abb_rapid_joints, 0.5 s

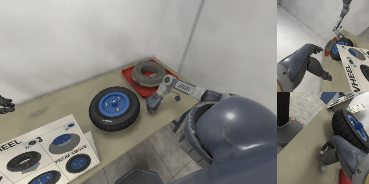R joints 80 66 -101 78 107 -76 -97, 388 -337 819, 0 0 -100, 0 100 0, 11, tips 15 29 125, 15 67 125, 6 43 74, -10 40 66, -21 39 60. L joints 58 64 -38 81 113 -100 -65, 474 255 1142, 25 -45 -86, -1 88 -47, 96, tips 15 12 123, 21 -105 125, 4 -106 125, -13 -107 122, -29 -105 102. Torso joints 595. Base. Camera 100 -42 1454, 57 -35 -74, -53 -85 0
T_ROB_R: MoveAbsJ [79.7,66.5,-101.3,77.7,106.9,-75.8,-96.9], vmax, fine, tool0;
T_ROB_R: g_MoveTo 10.7;
T_ROB_R: Set_thumb [15.2,29.2,124.5];
T_ROB_R: Set_index [15.1,66.6,125.2];
T_ROB_R: Set_middle [6.4,43.2,73.9];
T_ROB_R: Set_ring [-9.9,40.3,66.0];
T_ROB_R: Set_little [-21.4,39.3,59.9];
T_ROB_L: MoveAbsJ [58.0,64.1,-38.0,81.0,112.9,-99.8,-65.0], vmax, fine, tool0;
T_ROB_L: g_MoveTo 96.0;
T_ROB_L: Set_thumb [14.6,12.1,122.9];
T_ROB_L: Set_index [21.1,-104.6,124.6];
T_ROB_L: Set_middle [4.4,-106.0,125.0];
T_ROB_L: Set_ring [-12.8,-107.0,121.6];
T_ROB_L: Set_little [-28.6,-104.6,102.0];
Set_torso [594.6];
Set_base [0.0,0.0,0.0];

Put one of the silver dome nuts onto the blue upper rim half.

T_ROB_R: g_MoveTo 0.0;
T_ROB_R: Set_thumb [15.3,36.6,124.6];
T_ROB_R: Set_index [15.8,59.3,124.9];
T_ROB_R: Set_middle [6.3,43.3,74.0];
T_ROB_R: Set_ring [-10.2,40.3,66.7];
T_ROB_R: Set_little [-21.2,39.4,60.0];
T_ROB_L: Set_thumb [14.7,11.7,123.2];
T_ROB_L: Set_index [21.1,-105.8,124.5];
T_ROB_L: Set_ring [-12.7,-106.4,121.5];
T_ROB_L: Set_little [-28.6,-105.3,101.8];
Set_base [0.0,-0.2,0.0];
